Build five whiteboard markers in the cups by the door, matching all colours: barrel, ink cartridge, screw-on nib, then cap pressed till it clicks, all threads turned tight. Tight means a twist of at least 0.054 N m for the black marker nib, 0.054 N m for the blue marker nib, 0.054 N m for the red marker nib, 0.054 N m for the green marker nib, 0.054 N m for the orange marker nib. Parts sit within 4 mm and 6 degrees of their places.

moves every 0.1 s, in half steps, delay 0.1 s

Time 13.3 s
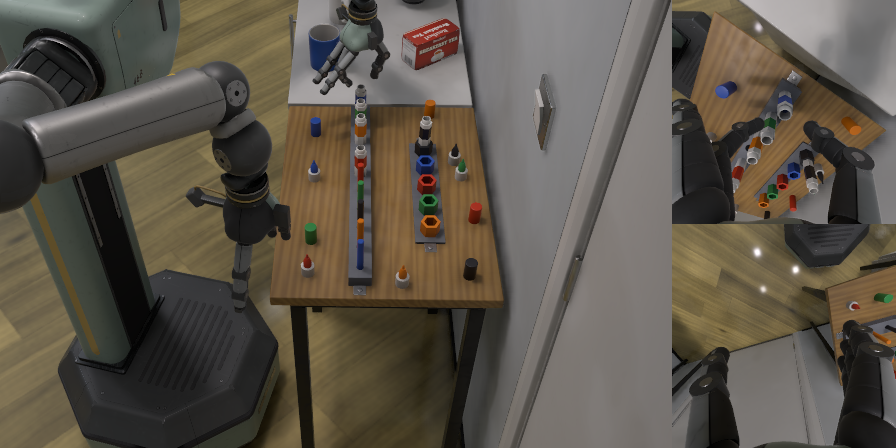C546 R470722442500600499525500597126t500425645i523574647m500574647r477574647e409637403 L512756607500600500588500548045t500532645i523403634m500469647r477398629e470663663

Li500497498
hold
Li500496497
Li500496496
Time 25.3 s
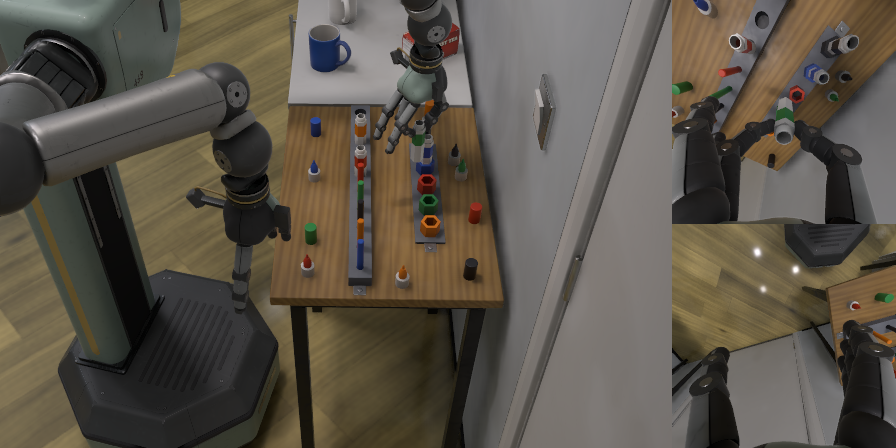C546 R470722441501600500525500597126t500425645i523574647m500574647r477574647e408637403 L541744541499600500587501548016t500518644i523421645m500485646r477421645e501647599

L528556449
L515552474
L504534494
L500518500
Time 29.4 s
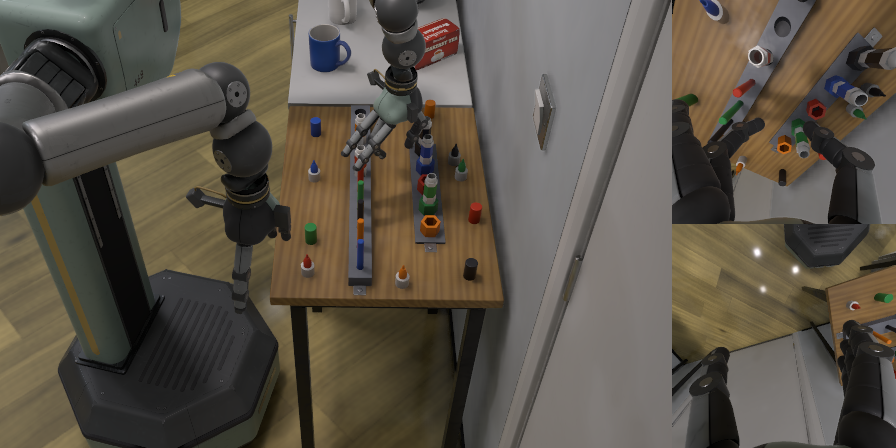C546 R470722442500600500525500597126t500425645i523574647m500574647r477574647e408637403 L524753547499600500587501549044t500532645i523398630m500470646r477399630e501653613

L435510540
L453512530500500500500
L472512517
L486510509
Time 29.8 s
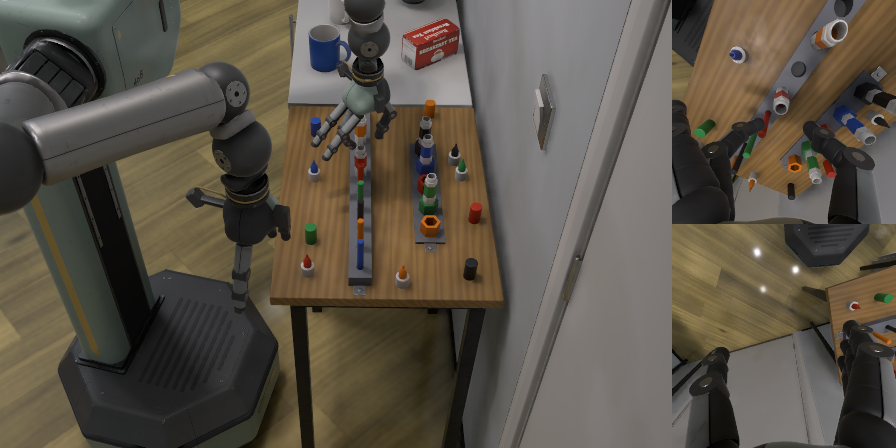C546 R470722442501600500525500597126t500425645i523574647m500574647r477574647e408637403 L512756555500600500587500549044t500532645i523398629m500470646r477398629e499654621

L495504504
hold
hold
hold
hold
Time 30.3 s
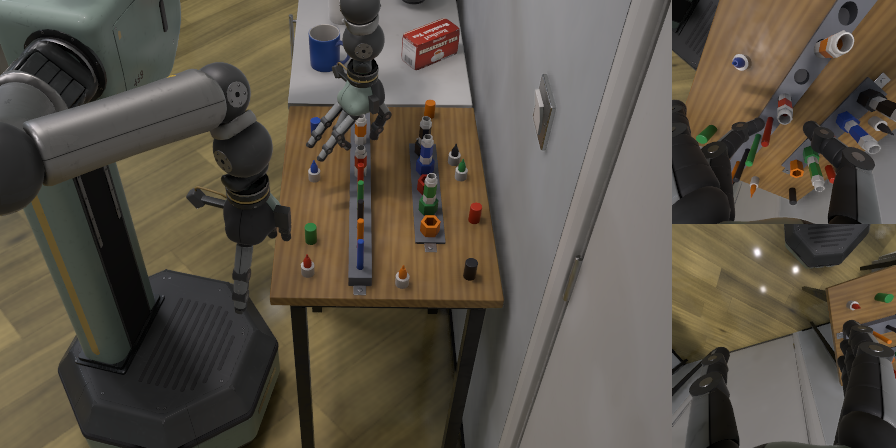C546 R470722442500600500525500597126t500425645i523574647m500574647r477574647e408637403 L511756555499600500587501549044t500532645i523398629m500470646r477398629e499654621

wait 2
L499514503t500497500m500503500
L499528503t500494500m500507500
L498534501t500490500m500510500
L500534500t500489500m500512500
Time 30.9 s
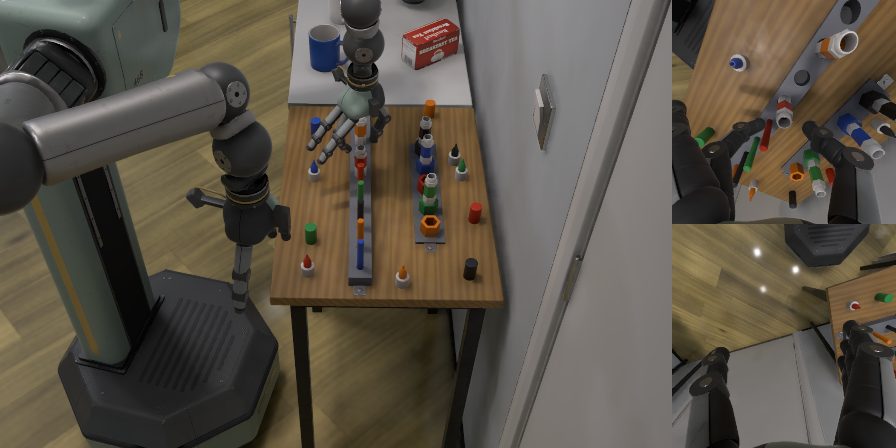C546 R470722442501600500525500597126t500425645i523574647m500574647r477574647e408637403 L511761555499600500587501549038t500529645i523398629m500473646r477398629e500657620

L498526501t500489500m500511500
L496518501t500496499i500501501m500507498r500501501
L499508503t500500501i500499500m500501500r500499500
Lt500496499i500501501m500508497r500501501
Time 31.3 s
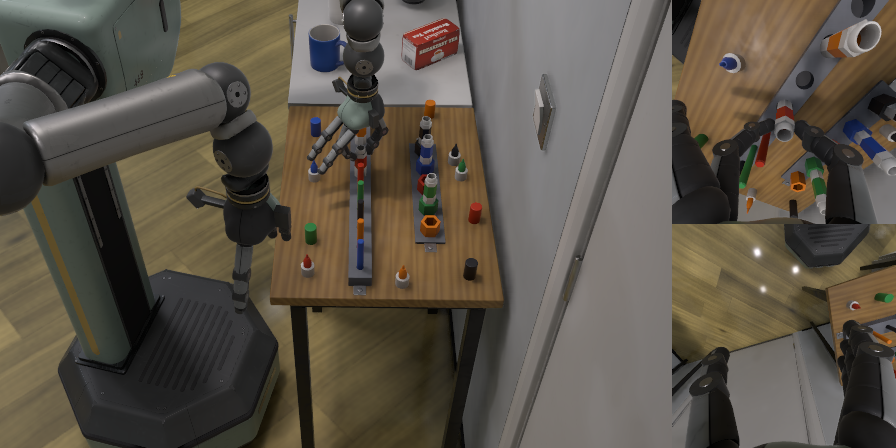C546 R470722442500600500525500597126t500425645i523574647m500574647r477574647e408637403 L511766555499600500587500549019t500520644i523398629m500483646r477398629e500660620

Lt500488496i500505504m500518493r500505504
L498500501t500481492i500506505m500527487r500506505
Li500506505r500506505
Lt500482492i500506505m500526488r500506505
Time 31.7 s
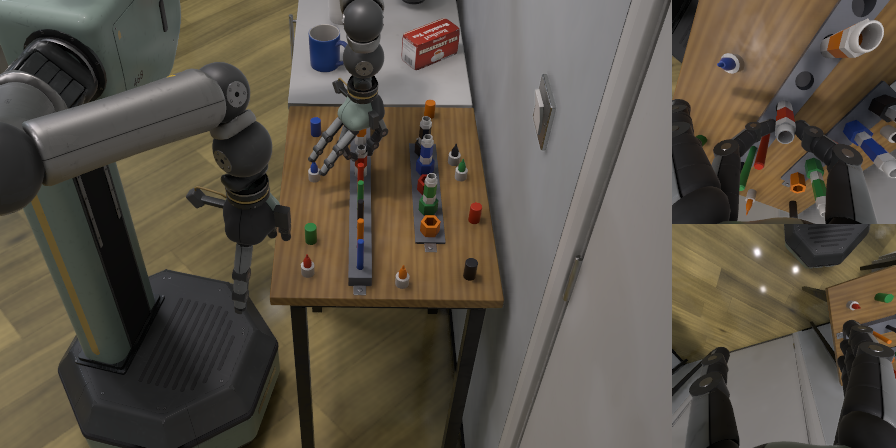C546 R470722442500600500525500597126t500425645i523574647m500574647r477574647e408637403 L511766555499600500587501549016t500519644i523402633m500485646r477402633e500660620

L498496501i500506505r500506505
L498488501i500507505r500507505
L498476501i500507504r500507504
L499464503i500506504r500506504e495474497
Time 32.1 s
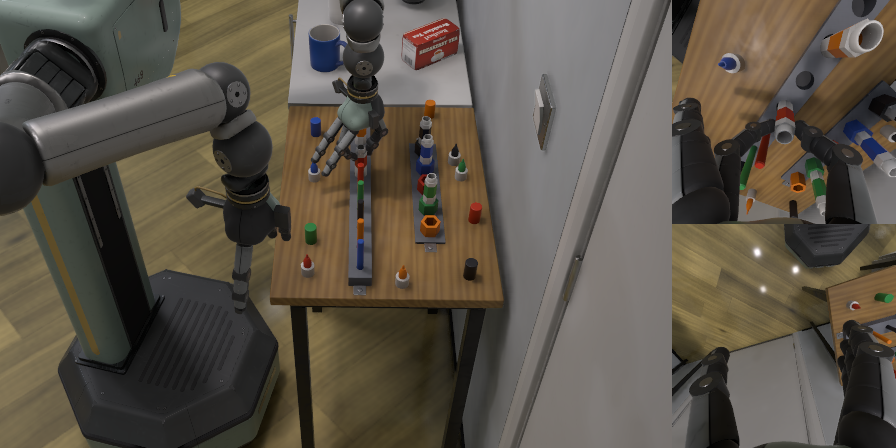C546 R470722442500600500525500597126t500425645i523574647m500574647r477574647e408637403 L511765555499600500587501549016t500519644i523408638m500485646r477408638e500660620

L504456501i500506504r500506504e494472502
L528454495i500507504r500507504e498476492
L558456490i500504502r500504502
L579470485
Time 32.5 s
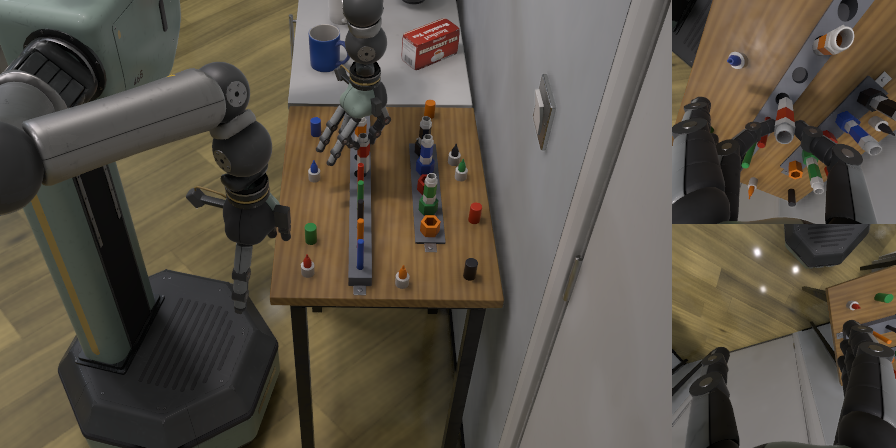C546 R470722442501600500525500597126t500425645i523574647m500574647r477574647e409636403 L515756555500600500587501549016t500518644i523417643m500485646r477417643e499653619

L591486483i500501500r500501500
L595498482i500502501r500502501
L589502482
L573508487i500503501r500503501e511506444
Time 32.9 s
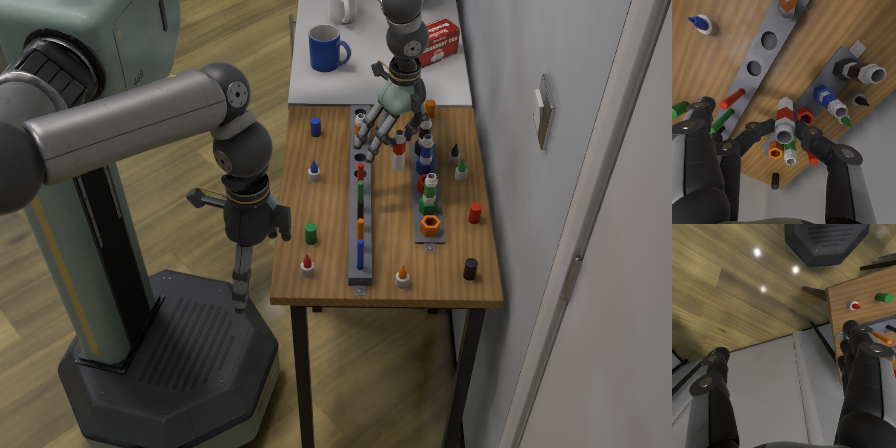C546 R470722441500600500525500597126t500425645i523574647m500574647r477574647e409636403 L535753550499600500587501549016t500518644i523419644m500485646r477419644e502654609

L552512492
L530512495
L512510498i500501500r500501501
hold
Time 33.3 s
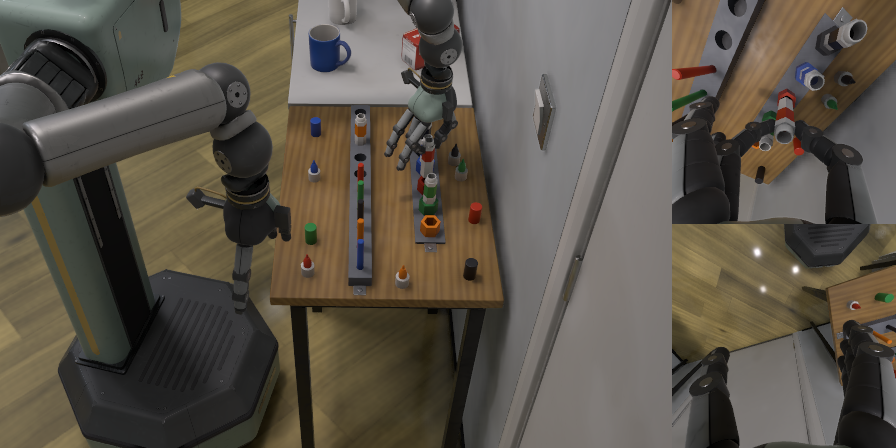C546 R470722441501600500525500597126t500425645i523574647m500574647r477574647e408637403 L546756548499600500587501549016t500518644i523421645m500485646r477421645e503655602

L499500503
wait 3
L499498503
hold
hold
